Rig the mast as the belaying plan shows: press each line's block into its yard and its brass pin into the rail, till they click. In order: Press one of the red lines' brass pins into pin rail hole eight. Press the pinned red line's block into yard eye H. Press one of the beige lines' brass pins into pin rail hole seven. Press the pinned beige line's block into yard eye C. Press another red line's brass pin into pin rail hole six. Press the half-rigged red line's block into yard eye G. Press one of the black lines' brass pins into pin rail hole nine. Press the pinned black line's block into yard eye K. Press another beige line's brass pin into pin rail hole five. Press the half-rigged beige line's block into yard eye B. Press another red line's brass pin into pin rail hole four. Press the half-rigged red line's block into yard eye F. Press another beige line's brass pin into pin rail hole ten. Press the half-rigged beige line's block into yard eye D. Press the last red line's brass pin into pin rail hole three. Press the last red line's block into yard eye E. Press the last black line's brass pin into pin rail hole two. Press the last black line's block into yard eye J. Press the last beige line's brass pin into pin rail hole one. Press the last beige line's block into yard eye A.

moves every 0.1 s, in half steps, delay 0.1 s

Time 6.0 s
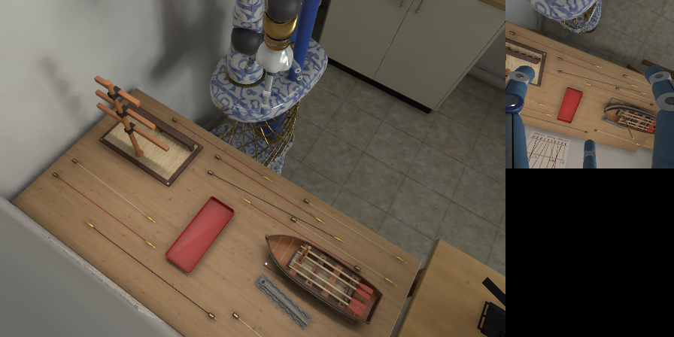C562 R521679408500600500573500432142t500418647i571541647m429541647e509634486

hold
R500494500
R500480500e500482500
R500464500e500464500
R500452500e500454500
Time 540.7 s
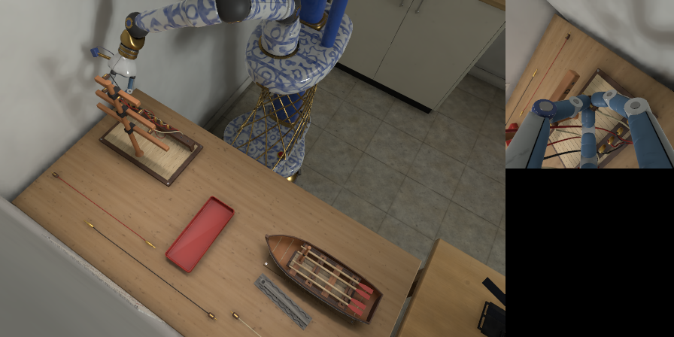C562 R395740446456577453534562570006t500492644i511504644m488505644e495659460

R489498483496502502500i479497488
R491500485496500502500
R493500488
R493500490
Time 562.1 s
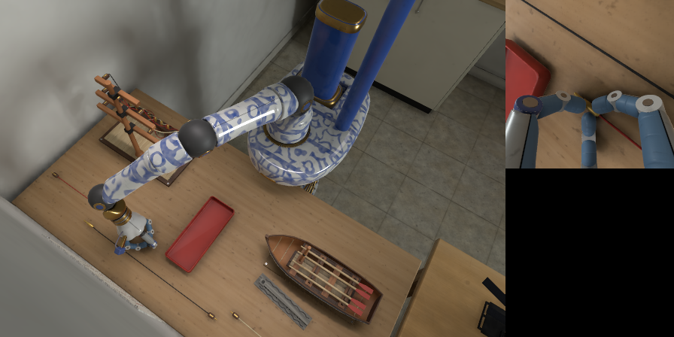C562 R432784331536590475425544550010t500486632i511505632m489505632e476687371

Rt500501499i499501500m500502500
Rt500503498i497500498m502501498
Rt500504498i496499498m503500498
Ri496499498
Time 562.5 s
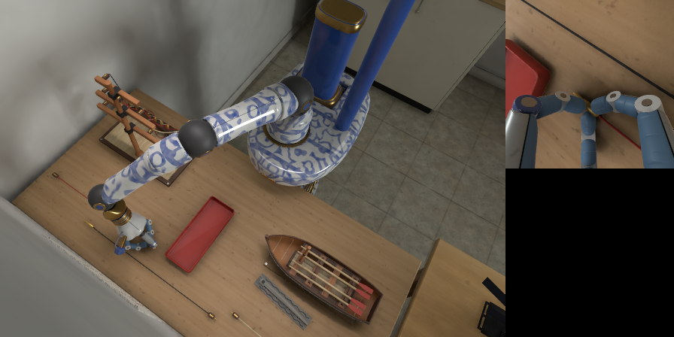C562 R432784331536590475425544550008t500487631i510505631m489504631e476687370

Ri495498498m504499498
R500506500
Rt500501500
Ri495499497m505500498
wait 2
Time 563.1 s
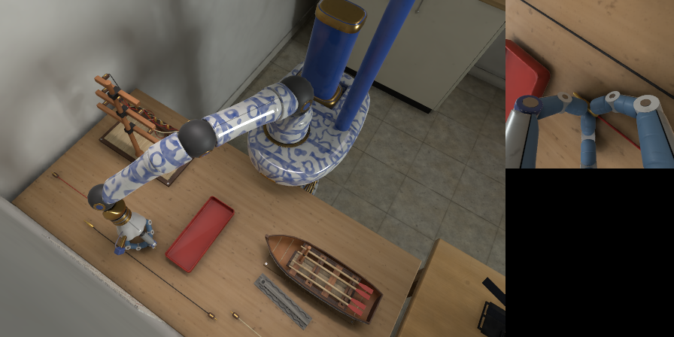C562 R432784331536590475425544550007t500488630i510504631m489504631e476687371

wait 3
Rt500500502m505500497
R500502500
R500498500
R500490500
R500480500
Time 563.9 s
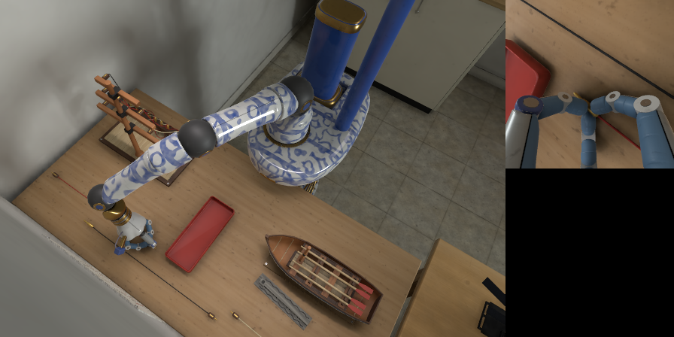C562 R432784331536590475425544550007t500488631i510505632m489505631e476687371

R500468502i494499496m506499496
R500462502e508478495
R500466500
R502474498m506500496
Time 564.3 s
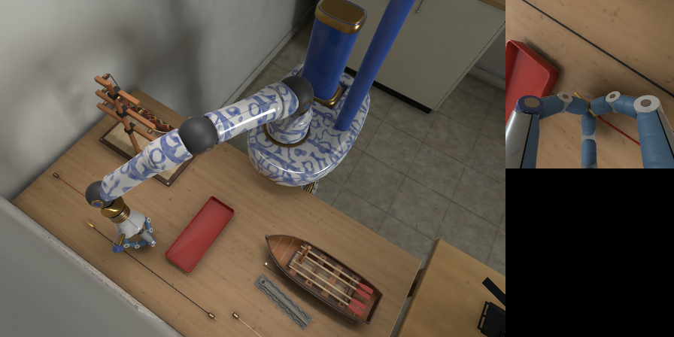C562 R432778332536590475425544550007t500488632i510505632m489505631e478682370

R502486500
hold
hold
hold
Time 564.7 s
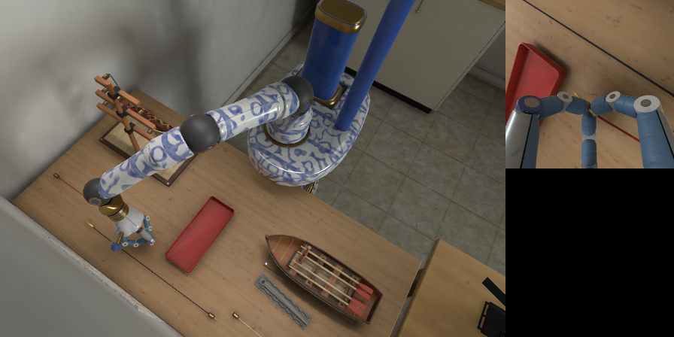C562 R432775331536590475425544550007t500488632i510505632m489505631e478681370

R498488500498494502500m507499495
R498470502494488506500i493498495
R498448502491480511500
R498428502489470517500
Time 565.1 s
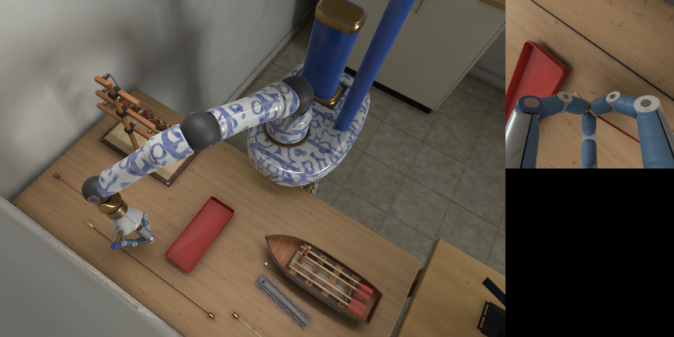C562 R432769332534590475420542542007t500488632i510505632m489505631e479676371

R494408502487462521500i493499495
R494394504485456523500
R494388504486454525500
R496388502488454525500
